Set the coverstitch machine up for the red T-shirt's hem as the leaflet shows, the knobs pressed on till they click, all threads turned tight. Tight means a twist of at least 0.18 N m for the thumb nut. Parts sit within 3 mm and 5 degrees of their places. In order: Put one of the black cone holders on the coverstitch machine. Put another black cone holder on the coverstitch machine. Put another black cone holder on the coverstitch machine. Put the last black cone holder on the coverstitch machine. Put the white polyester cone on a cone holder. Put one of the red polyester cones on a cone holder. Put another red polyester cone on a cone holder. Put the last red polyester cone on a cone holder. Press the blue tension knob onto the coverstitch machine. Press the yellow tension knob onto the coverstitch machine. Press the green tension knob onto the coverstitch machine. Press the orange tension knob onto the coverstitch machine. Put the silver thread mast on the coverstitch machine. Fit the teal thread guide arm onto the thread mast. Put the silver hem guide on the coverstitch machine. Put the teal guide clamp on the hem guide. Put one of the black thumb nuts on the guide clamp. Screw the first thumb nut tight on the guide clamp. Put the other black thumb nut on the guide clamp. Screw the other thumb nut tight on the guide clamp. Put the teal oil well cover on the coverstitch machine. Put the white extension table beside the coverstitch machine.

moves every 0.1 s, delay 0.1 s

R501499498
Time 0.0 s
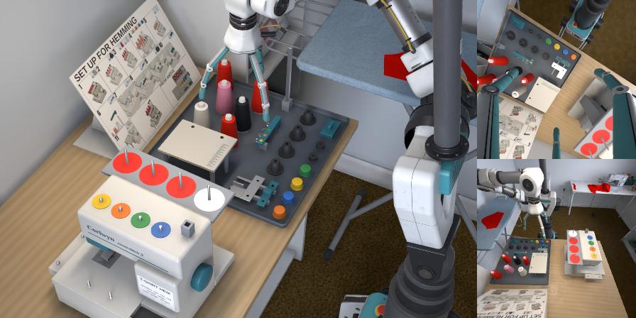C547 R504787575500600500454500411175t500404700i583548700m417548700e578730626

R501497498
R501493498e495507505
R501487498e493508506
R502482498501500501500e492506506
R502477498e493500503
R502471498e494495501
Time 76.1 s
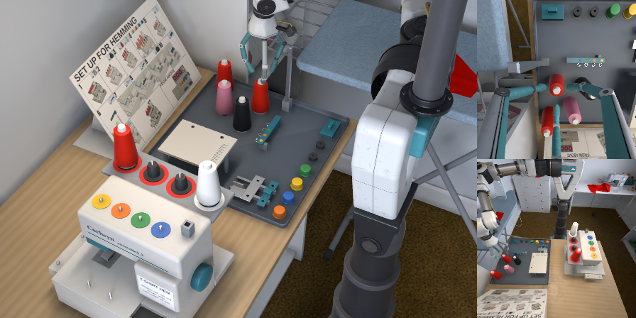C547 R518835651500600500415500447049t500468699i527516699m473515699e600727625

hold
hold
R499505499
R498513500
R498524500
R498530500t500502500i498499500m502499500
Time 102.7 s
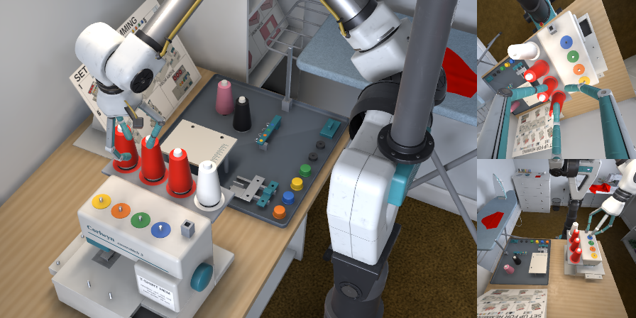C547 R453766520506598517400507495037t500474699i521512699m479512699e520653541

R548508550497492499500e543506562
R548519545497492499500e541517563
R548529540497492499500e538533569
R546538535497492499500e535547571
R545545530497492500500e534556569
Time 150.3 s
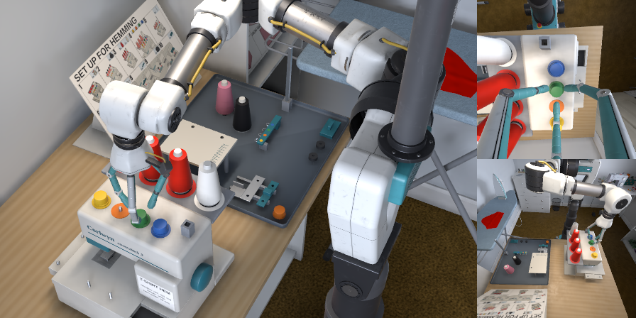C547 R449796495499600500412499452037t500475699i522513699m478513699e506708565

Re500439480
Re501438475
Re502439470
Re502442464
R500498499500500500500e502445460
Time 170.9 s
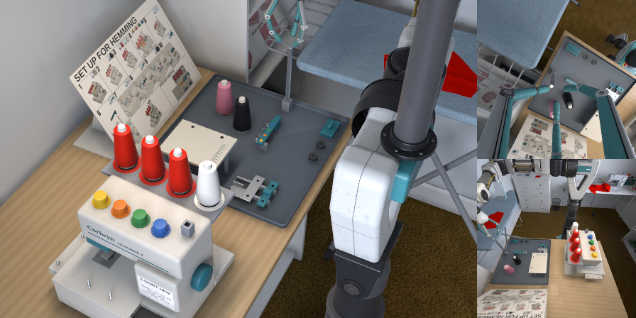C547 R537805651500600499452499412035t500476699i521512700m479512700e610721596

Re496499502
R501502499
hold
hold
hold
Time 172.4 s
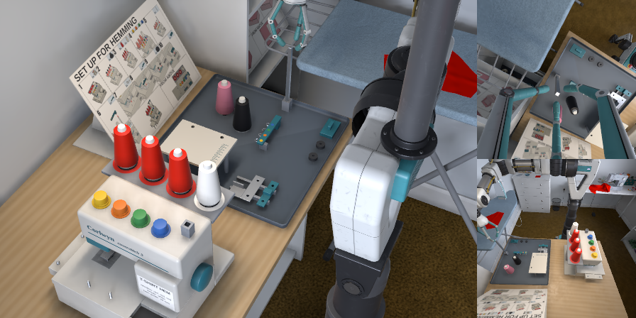C547 R538809653500600500452500412035t500476699i521512700m479512700e610720596

R500535498
R500546499
R499552499
R499553499500499501500t500503500i497499500m503498500e480508506
R500546499t500505500i496497500m505497500e481506505
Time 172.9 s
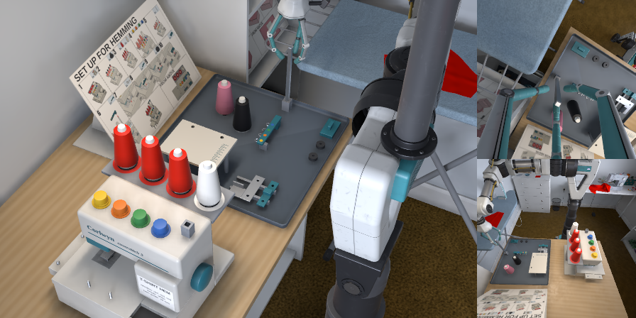C547 R538825653501600500452500412035t500476699i521512700m479512700e605723597

R500536498t500505500i496497500m505497500
R501521499t500505500i496497500m505497500
Rt500505500i495498500m505497500
Rt500505500i495498500m505497500
Rt500505500i495498500m505497500
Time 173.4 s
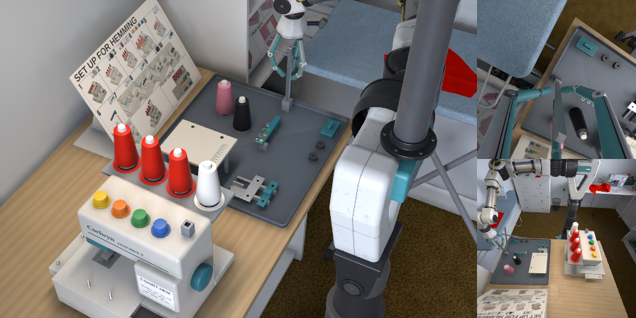C547 R538837653500600500453500412017t500485699i513508700m487507700e602724598

Rt500505500i496497500m505497500
Rt500505500i496497500m505497500
Rt500505500i500500499m501500499
Rt500505500i500501499
Rt500501500
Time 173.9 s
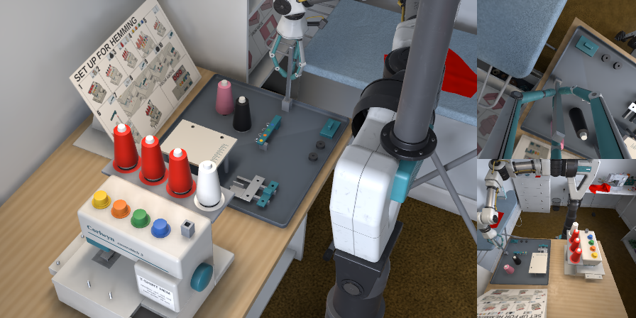C547 R538837653500600500453500412008t500493700i511506700m490505700e602724598

R500493498t500503498i493496498m508496497
R500485498t500506497i487493496m513493496
R500475498t500507497m513493496
R501467498
R499462495m512495496
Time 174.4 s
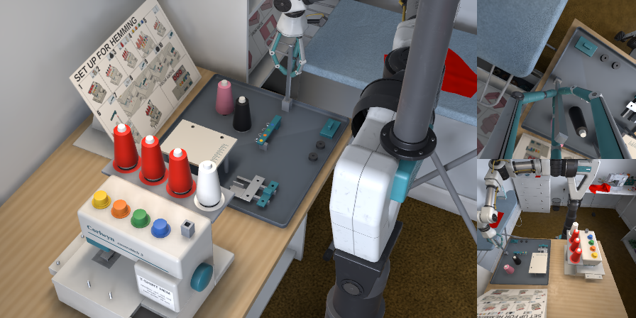C547 R538831653500600500453500412004t500495698i510504699m492503700e604723597

R498459492
R493457482t500506498
R488455468
R482454455
R479456447
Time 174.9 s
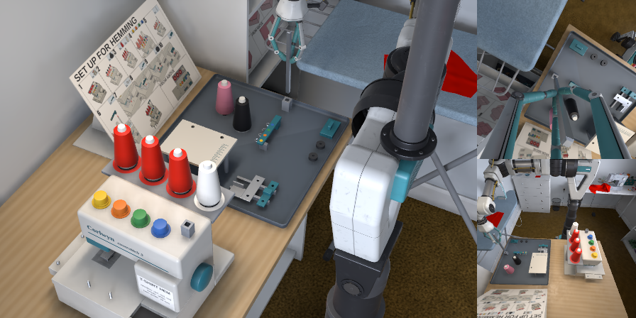C547 R535817647500600500453500412004t500495698i510504699m492503700e611721595

R477459442499501500500
R475461440
R475463439
R475465438t500505498m513496495
R475465438
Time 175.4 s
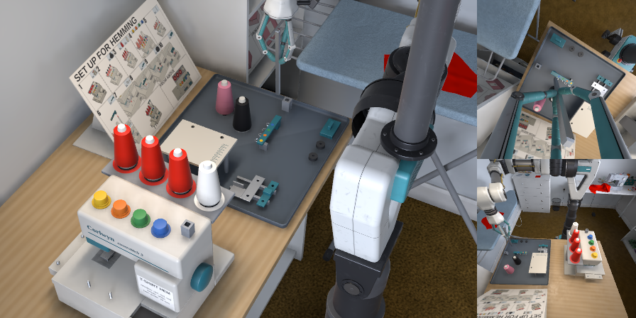C547 R525801625499600500452500412004t500495698i510504699m492503700e613720595

R475466438
R474466438500501500500
R474466438
R474466438
R475466438i487495496m513495495
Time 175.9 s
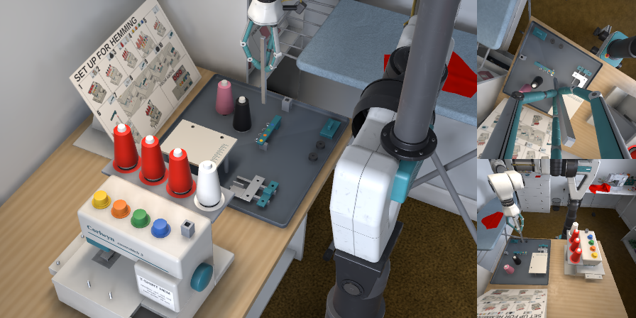C547 R515788601499600501452500412004t500495698i510504699m492503700e606718597

R474466438
R475465438e466477505
R475464438e463473504
R475463439499501500500e461470502
R475463439e457472500
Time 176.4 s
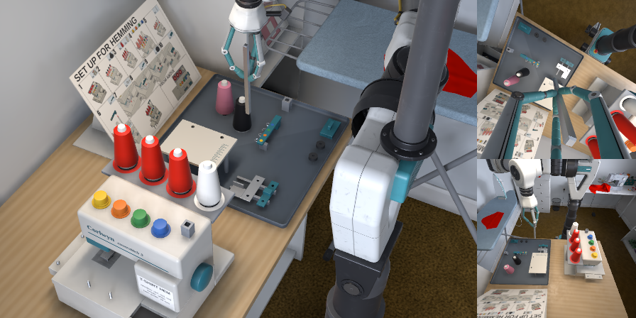C547 R504775576499600500452500413004t500495698i510504700m492503700e591709599

R475464439
R475464439
R475464439t500504499i487496495
R475464439
R474464438e450468485
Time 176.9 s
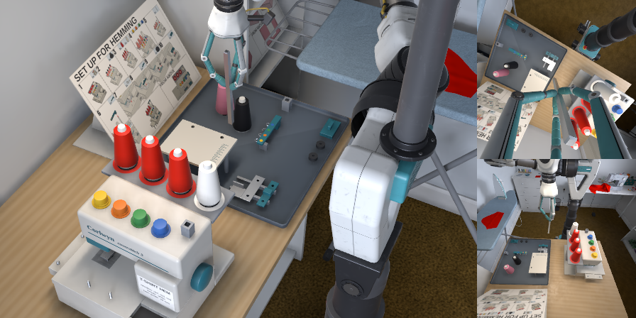C547 R494761553499600500451500413004t500495699i510504700m492503700e570698597

R474466437500501500500e449467481
R474468436e449467477
R475472435e450469474
R475476434e451472471
R475483432e450476468
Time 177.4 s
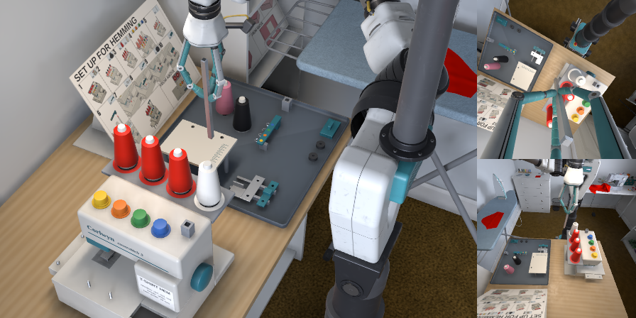C547 R483748528500600501450500413004t500495699i510504700m492503700e548684587

R475490431e450481466
R476500430e450485464
R478511431499501500500e451492464
R480522435e454499466
R483532442e457506468
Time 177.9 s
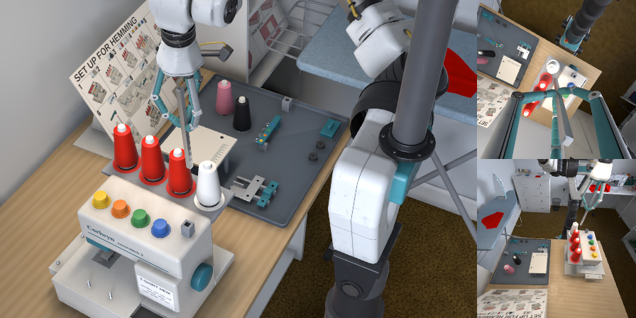C547 R473747501500600500450500414004t500495699i510504700m492503700e526677572

R487536454
R492534469
R497526483
R500515493
hold
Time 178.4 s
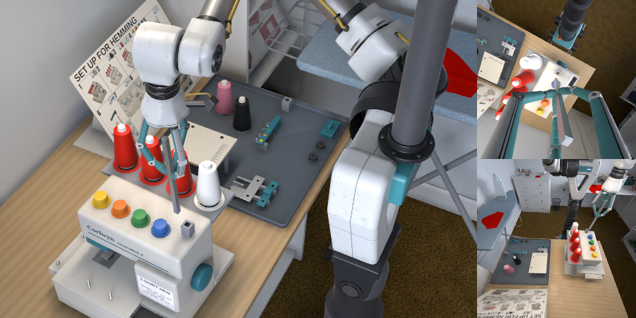C547 R468760487500600500449500414004t500495699i510505700m492503700e516681565

R501501498i487495495m514496495
R501499498500500501500
hold
hold
hold
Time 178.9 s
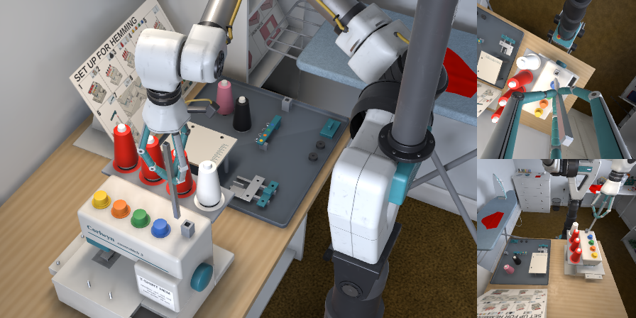C547 R469761487499600500449499414004t500495699i510504700m492503700e516681565

hold
hold
R500499498
hold
R500500498
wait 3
R507501499498499500500
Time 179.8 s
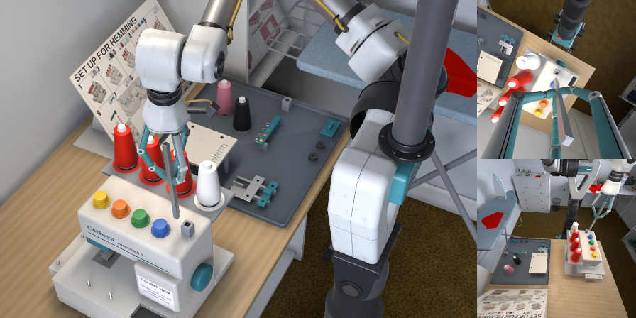C547 R468761486499600500449499414004t500495699i510504700m492503700e515681565

R513503500497498501500
R518505501496497502500
R518505502496497502500
R513505501
R507505499498499500500
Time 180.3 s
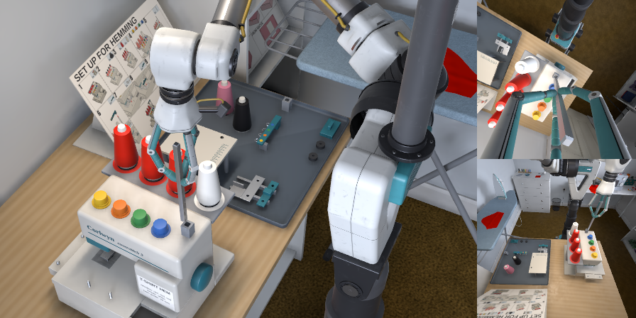C547 R474763487497600495452494412004t500495699i510504700m492503700e520684570

R503506498
R501506498t500504499i487494494m515496494
R501506498
R501506499
hold
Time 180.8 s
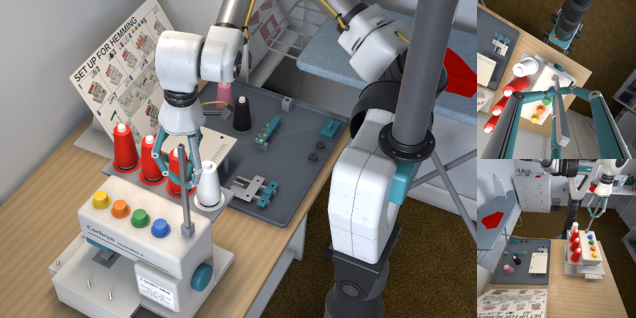C547 R474765487497600494452493412004t500494699i510504699m492503699e519685571

hold
hold
R500497498
R499492498
R493488498
R486485498i486497495m513496495e499494496
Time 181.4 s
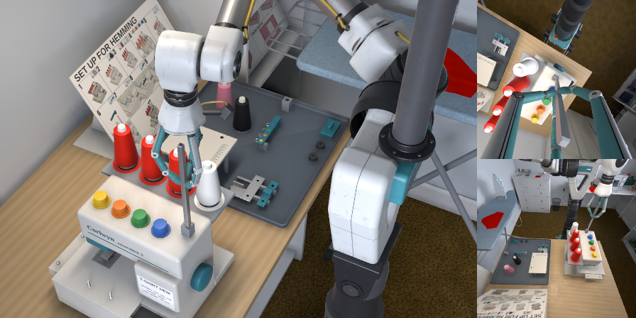C547 R473764487498600494452494412004t500494699i510503699m493503699e519685571

R482487498e497495495
R483490497e497496495
R488494497
hold
hold
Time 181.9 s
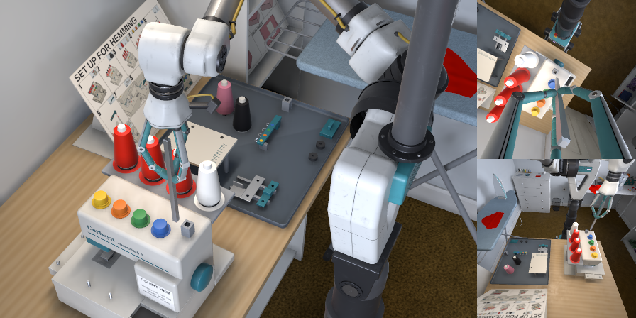C547 R468761487498600494452494412004t500494699i510504699m492503699e518683568

hold
hold
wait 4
R508502499501500501500
R514505499
R519507499502500501500
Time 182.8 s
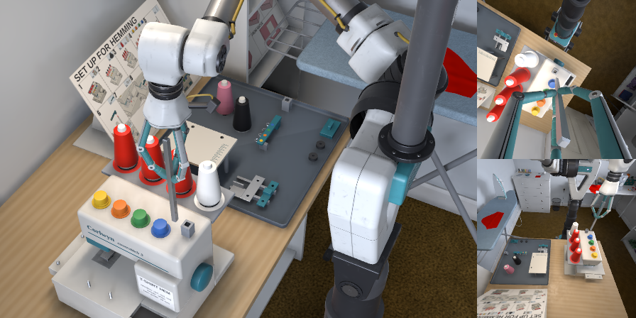C547 R470762487497600495452494412004t500494699i510504699m492503699e518683569

R520507499502500501500
R514506498
R508506498
R503506498
R501506498
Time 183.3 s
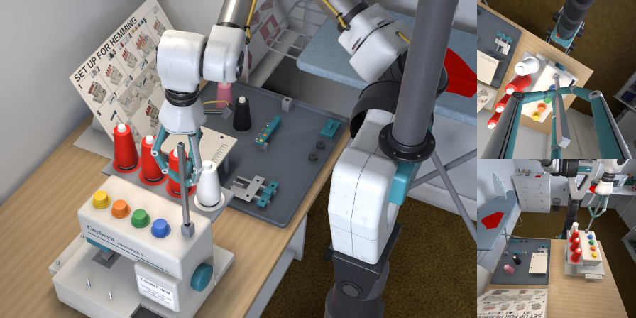C547 R474764487496600496452495412004t500494699i510504699m492503699e519683570

R501506498
R501506498
hold
hold
R500500498
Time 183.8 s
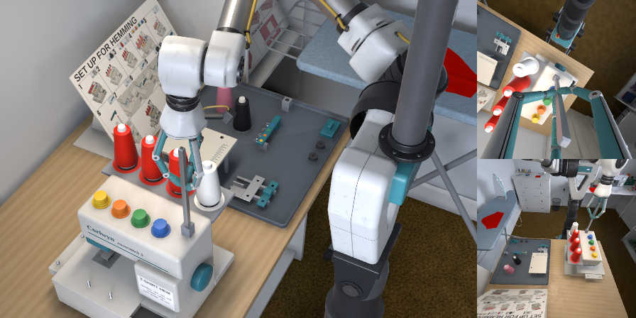C547 R474767487496600496452495412004t500494699i510504699m492503699e519685570

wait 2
R500506499i486497496
R501512499
R501518499
R501518498
R501513498
